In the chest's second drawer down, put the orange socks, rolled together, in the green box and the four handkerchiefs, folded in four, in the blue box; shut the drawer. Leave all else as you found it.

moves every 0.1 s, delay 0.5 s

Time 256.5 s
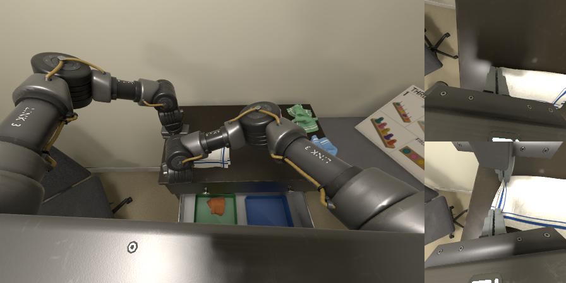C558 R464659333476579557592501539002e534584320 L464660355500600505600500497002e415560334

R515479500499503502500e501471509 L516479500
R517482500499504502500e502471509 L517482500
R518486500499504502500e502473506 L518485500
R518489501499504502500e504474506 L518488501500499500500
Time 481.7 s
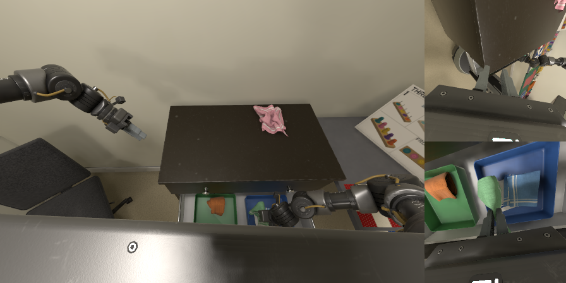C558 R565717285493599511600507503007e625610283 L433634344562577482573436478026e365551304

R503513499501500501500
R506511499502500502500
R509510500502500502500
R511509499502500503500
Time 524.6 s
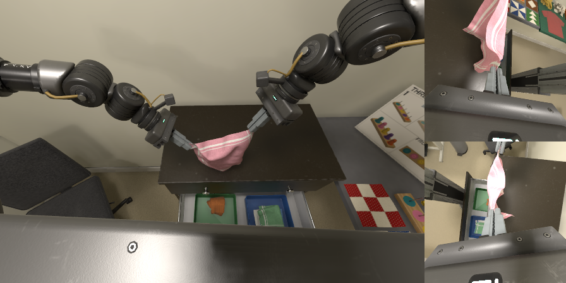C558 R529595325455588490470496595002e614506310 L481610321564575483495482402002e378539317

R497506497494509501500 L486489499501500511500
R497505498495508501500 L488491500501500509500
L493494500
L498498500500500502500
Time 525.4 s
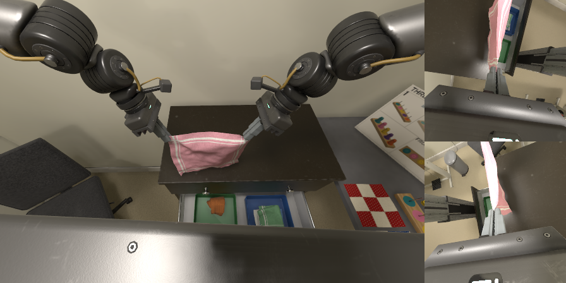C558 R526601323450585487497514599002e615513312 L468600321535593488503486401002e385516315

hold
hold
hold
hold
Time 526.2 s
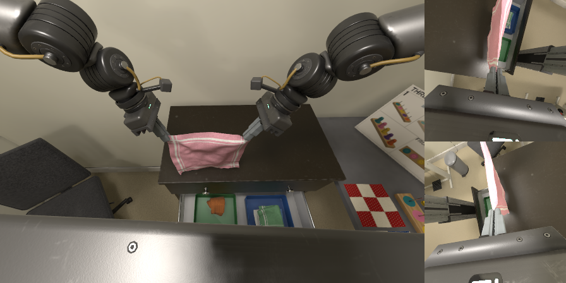C558 R526601323450585487497514599002e615513312 L468600321535593488503486401002e386516316

hold
hold
hold
hold
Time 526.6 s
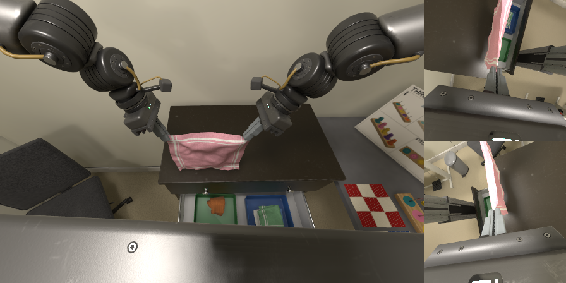C558 R526601323450585487497514599002e615513312 L468600321535593488503486401002e386516316

hold
hold
hold
hold
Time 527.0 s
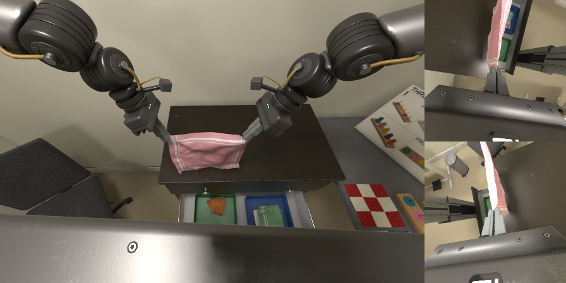C558 R526601323450585487497514599002e615513312 L468600321535593488503486401002e386516316

R501501490496500500500 L500501490497500500500
R501502479492500499500 L500501480493500500500
R502502468488500499500e502501499 L500502469488500500500
R501502464487500499500 L500502464486500500500
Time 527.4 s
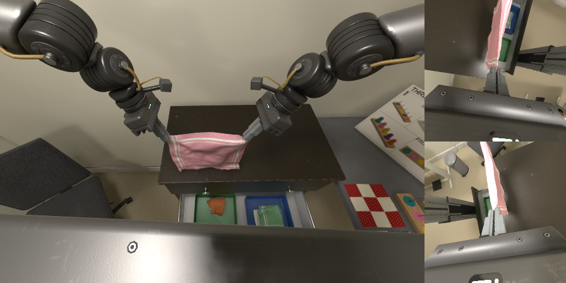C558 R526601323450585487497514599002e615513312 L468600321535593488503486401002e386516316

R502503461486500500500 L499503461485500500500e497508501
R502504463486500500500 L499504463486500500500e497509502
R502505469488500500500 L500506470489500499500e498509502
R501508477492500499500 L500508478493500499500e499510502
R501516485 L500516486496500500500
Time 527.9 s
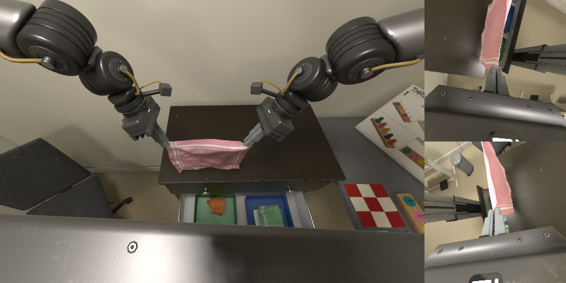C558 R527601312451584475497527596002e616514312 L468601310535591476503473404002e385518316

R500526491 L499525491
R500536495 L500535495
R501541498 L500540498
R501538500e500538510 L500539499
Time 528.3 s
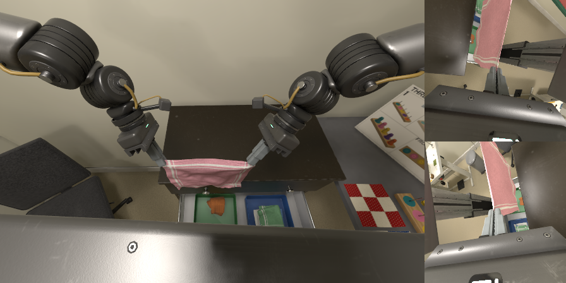C558 R528604300451579463497541591002e617518313 L468603298536586463503459409002e384522317

R501531502501500500500 L499531502502500500500
R500523508504500500500 L500523509505500500500
R500519516507500500500 L499518516507500500500
R500515527511500500500 L499516526510500500500e504503502
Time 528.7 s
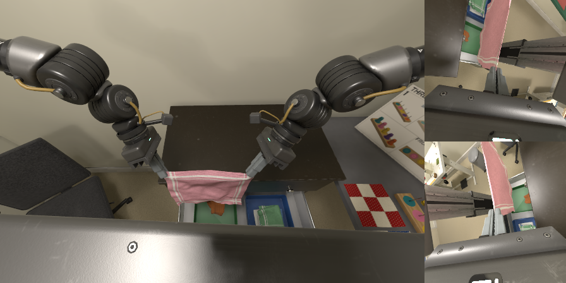C558 R528614297452579462497542591002e616528318 L468614296535585461503457410002e386532321

R500515535514500500500 L499514535513500500500e504498502
R499513543516500500500 L499513542516500501500
R499512546516500500500 L499512546517500501500
R500511547516501500500 L499512546517500501500
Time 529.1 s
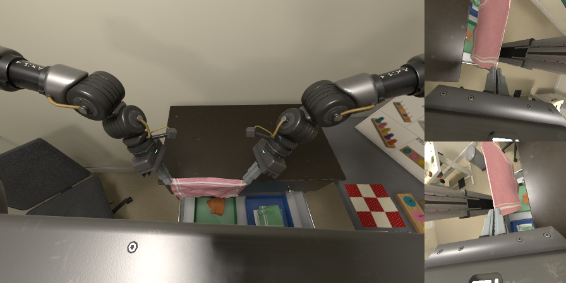C558 R528626299451580464497540592002e615538320 L468626297535586464503461408002e387540323

R500511546516501500500e495503503 L499511546516500500500
R499512543514500500500 L499511542513499500500
R499512539511500500500 L498512539511499500500
R499513536508500500500 L499513537509500500500
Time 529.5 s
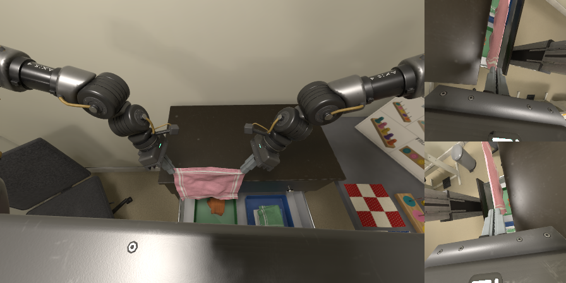C558 R527633316451585481497519598002e614539321 L468632314534592483503481402002e388540324

R500513536507500500500 L499514536508500500500
R500515536507500500500 L499514536507500500500e507506504
R500515536507501501500 L499514535506500500500e507508504
R500515536506501500500 L499514536506500501500e508509505
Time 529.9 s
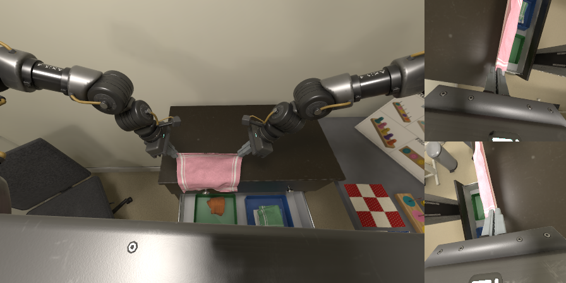C558 R527637331451587496497503600002e612542323 L467636329534594499503497400002e389543325

R500514537506500500500 L499515536506499500500e508512505
R499514536506500500500 L499515536506500500500
R499516535506500500500 L499516536506500500500
R500514535505500500500 L499514535505500500500
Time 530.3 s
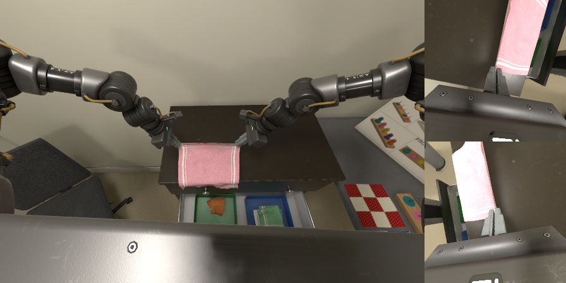C558 R527642345450587504497493600002e609547324 L467642344534594508503508400002e391546326

R500514533505500500500 L499513533505499500500
R500513531504501500500 L499512531504500500500
R500512529504501500500 L499512529504500500500
R500511527504500500500 L499511527504500500500
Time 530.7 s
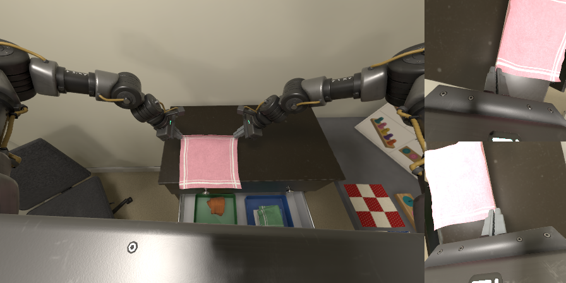C558 R526649360450586511497485599002e604552326 L466648358534593515503515401002e395551328

R500510524504500500500 L499510524504499500500
R500508520503500500500 L499508520503500501500
R500507516e492513501 L500507516503500501500
R500504510502500500500 L500504509
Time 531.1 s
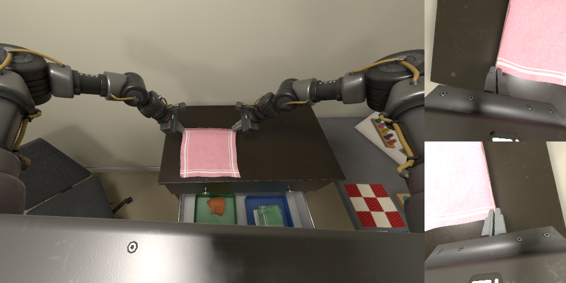C558 R526655374450585517497479598002e598558328 L466654373534592521503521402002e399555330

hold
hold
hold
R501499500
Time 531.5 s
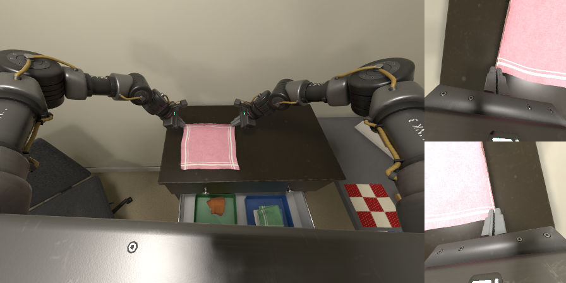C558 R526658382449584519497476597002e594562329 L466657380533591524503525403002e403559331

R501497498499501499500 L500498498498500500500
R502493494496501499500 L501494495496500500500
R502488489493501500500 L503488491493501500500
R503485484490501500500 L504484487491502500500
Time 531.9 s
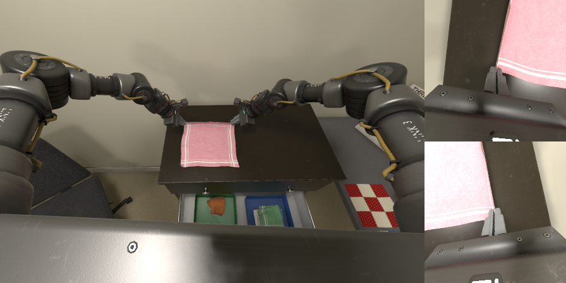C558 R525658384449584521497474597002e594563329 L466657382533591525503526403002e403559331

R503482482490502500500 L504482485490502500500
R502481481492501500500 L504482483491501500500
R501481480494501500500 L503481482494501499500
R500481480 L501481482
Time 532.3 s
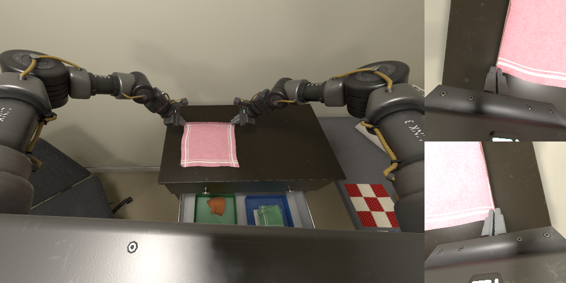C558 R526656382450585518498477597002e594561329 L466656381533592522503523403002e404557331

R500480479 L500480480499500500500
R499479476 L500479477e488482495
R500480475 L500480475e487484494
R500484474 L500484474e488486494
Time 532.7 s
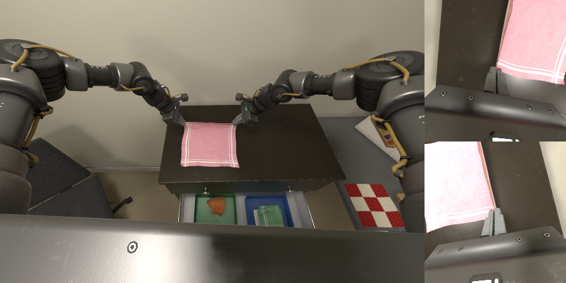C558 R527649374450586509500490600002e598554328 L468648374534594510501510400002e403551331

R500490474 L500490473
R499497474501500500500 L500497473501501500500
R499504473504500500500 L499504473504501500500
R499508474507500500500 L500508474507500500500
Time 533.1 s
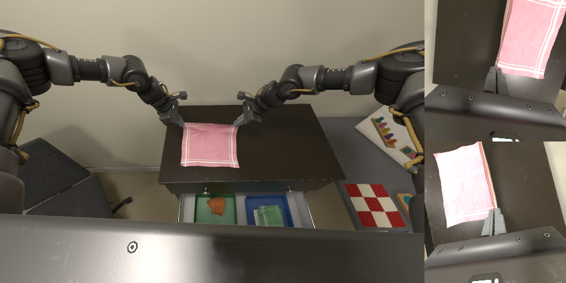C558 R527641366450586508500491600002e604548326 L468640365534594509501509400002e398545329

R500511474509499500500 L500511474509500500500
R500512475510500500500 L501512475510500500500
R501514477511500500500 L500514477510500499500
R500518478511500500500 L500518478511500499500
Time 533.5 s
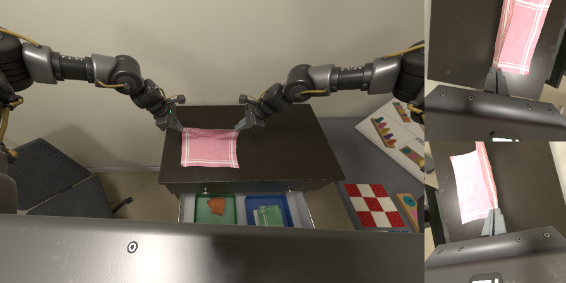C558 R527639357450586509500490599002e610547324 L468638356534593510500510401002e393544327

R500521481511500500500 L500521480512500500500
R499522482511500500500e506529493 L500522482511500500500
R500520484510500500500 L500520484510500500500
R501516487508500500500 L499516486508500500500
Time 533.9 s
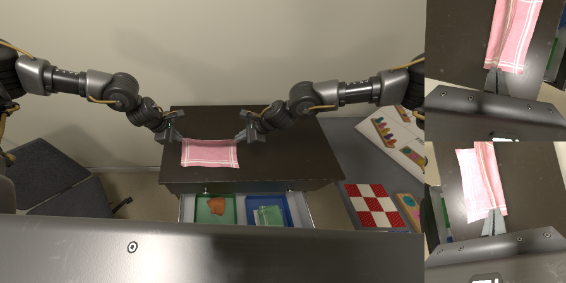C558 R527643347450584520500477597002e614553321 L468643346534592521500523403002e390549325

R501513489506500500500 L500513489506500500500
R500512490505500500500 L500512490505500500500e495520493
R499511491505500500500 L500511491504500499500e495517492
R500510492504500500500 L500510491504500499500e494517491
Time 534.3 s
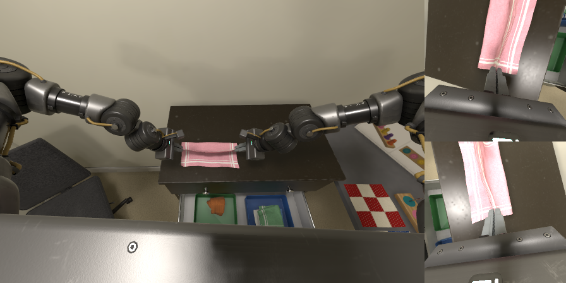C558 R527651339450581532500463593002e617563318 L468651338534587535500537407002e387561323

R500510493503500500500 L500509493504500500500e494519490
R500509493503500500500 L500508493503500500500
R500507494503500500500 L500507494502500500500
R500505495502500500500 L500506495502500500500
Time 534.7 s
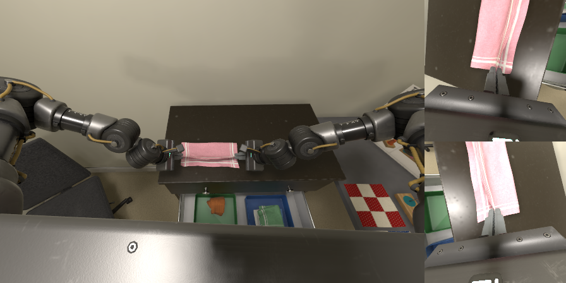C558 R527656335450578539500455589002e619572315 L468656334534584542500545410002e386569320

R500503497 L500504497502500500500
R500502499501500500500
hold
R500500500
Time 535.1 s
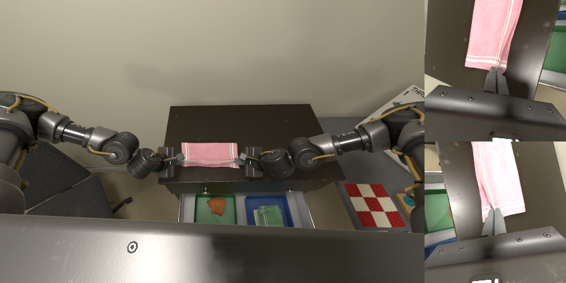C558 R527660332450576542500451587002e620578312 L468660331534582545501548412002e384576316

L500500500
hold
hold
R500500500500500500512 L500500500500500500512
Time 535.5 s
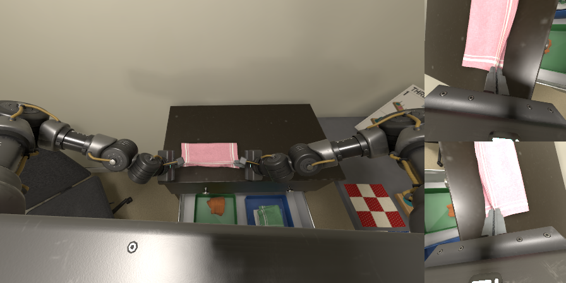C558 R527662331450575543499450587002e621580311 L468661330534581547500550413002e383578315

hold
hold
hold
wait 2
R501498498 L499498498
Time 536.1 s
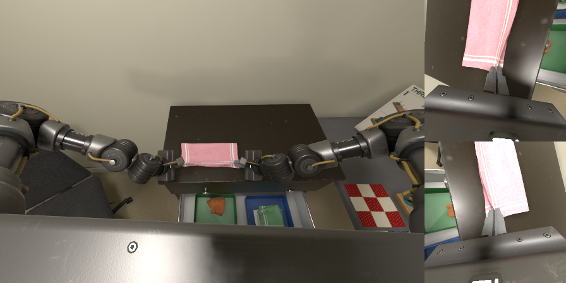C558 R527662331450575543499450586013e621580311 L468661330534581547500550413014e382578315

R501497497 L498496497
R502496496 L497495495
R503495495 L497494494
R504494494 L497493493
R504493493 L497492493
R504493493 L497493493
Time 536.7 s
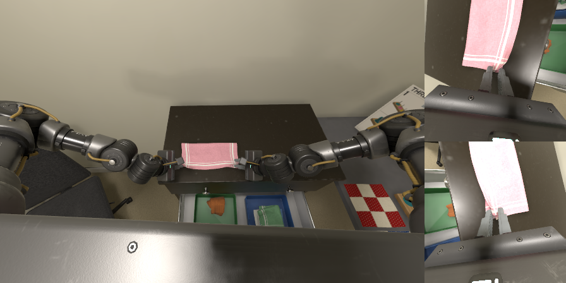C558 R527661330450575543499450586014e621579311 L467661329534581547500550413014e382578314

R504493494 L496493494
R504493495 L496493495
R505493496 L497493496
R505493497 L499494497
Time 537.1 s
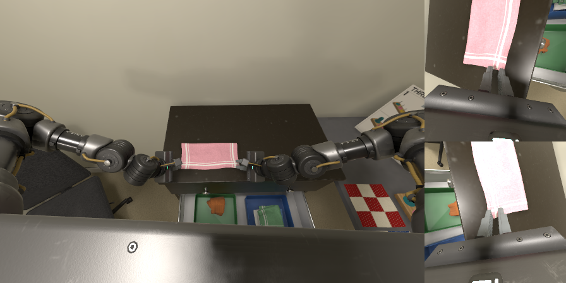C558 R529659327450575543500450586014e623579310 L466657326534581547500550413014e380577314

R506494498499500500503 L500494498500500500503
R506494499499501501500 L502495500499499500500
R507494501498503501505 L502495501498497500504
R508494502497504501500 L504495502497496499500
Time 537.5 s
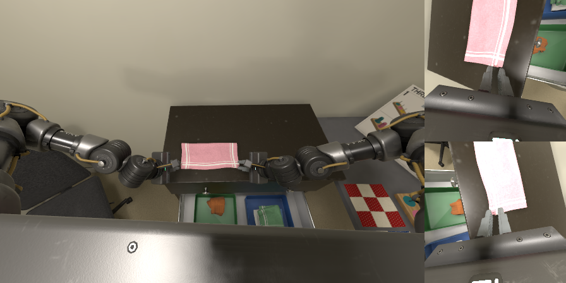C558 R530656326450575543499450586014e626577309 L465655325534581547501550413014e379575313

R509494502495505502500 L505495503497495499500
R510495501494507502500 L506496503496493499500e528483522
R510494502493508503505e507491496 L507496504495492499503e533481524
R511494502492509503500e507490496 L508496505494491499500e535481523
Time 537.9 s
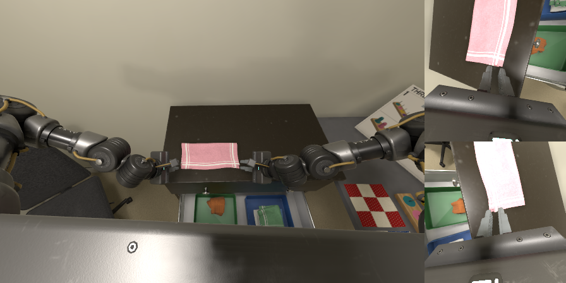C558 R533653326451576543502451587019e628575308 L466653325533582547503549413018e381572316

R512493503491510503500 L508496505493490499500e535481520
R513493503491511503500 L509496506493488499500e537481520
R513494503490511503504 L509497506493487498504e537479517
R513495502489512504500 L510496506492487498500e535477515
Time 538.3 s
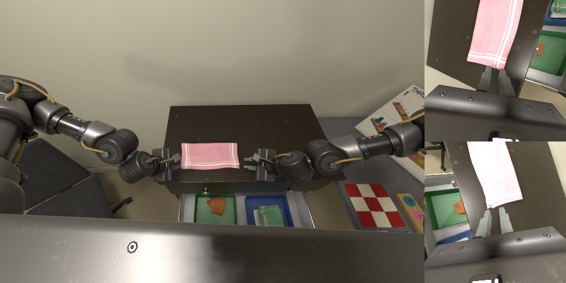C558 R537651326452577542510458590024e630570307 L468651326531583545511544411021e391565324

R513494503488513504503 L511496506492486498500e532480512
R514494503488514504500e507487495 L512496507491486498500e528481509
R514493504488514504500e509492492 L513496507491485498500e524484506
R514495503487514505500 L513497507491485498500e521487506
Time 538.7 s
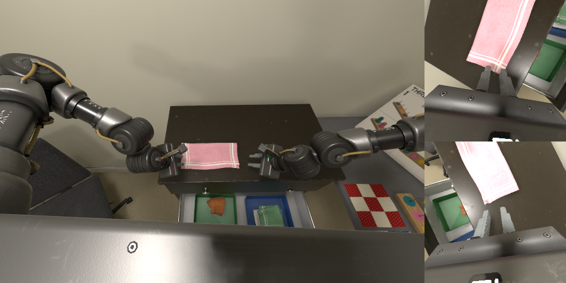C558 R542648327455581538527472592028e632564307 L472649328526587541527534410025e404558332

R513493504487515505504 L514496506491485498504
R513493504487515505500 L514496507490485497500
R513494504487515504500 L513496507490485497500
R513494504487515504500 L513497507490485497500
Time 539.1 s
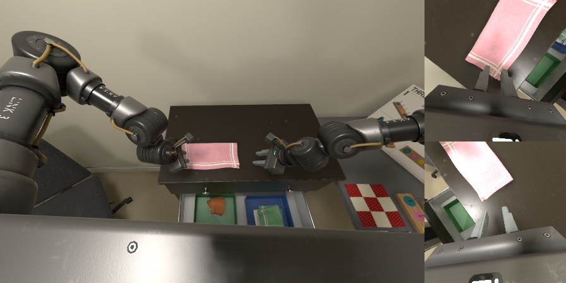C558 R547646329456584533543487589031e635559305 L476648331522591536543524413025e415550335

R513494503487514505504 L514497506491485498503
R513494503487514505500 L514497506491485498500
R513495503488514504500 L514497506491485498500
R512495503488514504500 L513497507492486497500
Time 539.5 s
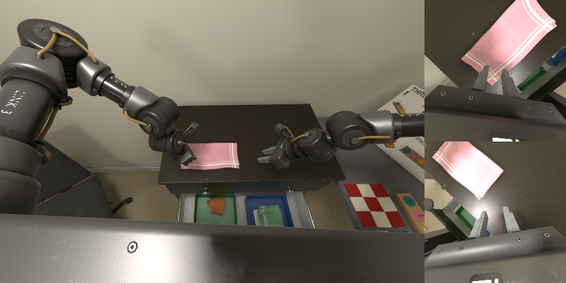C558 R552644330457586527561506579035e638555302 L481647334519594528561511422029e421546337

R511495503488513504505 L512497507492486497504
R510495503489513504500 L511497506492487498500
R509495504490512504500 L511497505492488498500
R509495503490511504500 L512497504493489498500
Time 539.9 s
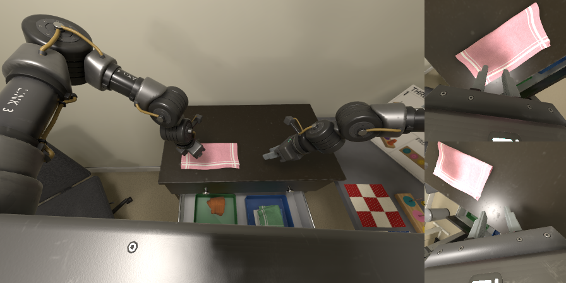C558 R557642332456588520575523562039e640551300 L487646336517597519576500435032e425545337

R510495503491510503504 L511498504493489498503
R508496502492509503500 L509498504494490498500
R507497502493509503500e503495496 L507498504495491499500
R506497501493508502500e502494498 L506498503496493499500
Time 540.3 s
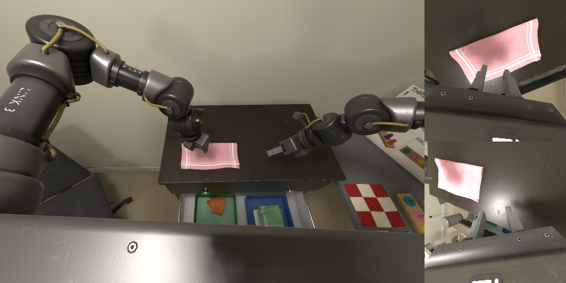C558 R562640333454588514582536544044e643550297 L492644339517598511587491451036e427546337

R505497501495506502500e501497498 L506498503496494499500e503497500
R503498501497503501500e502501498
R501499500499501500503 L502499501
hold
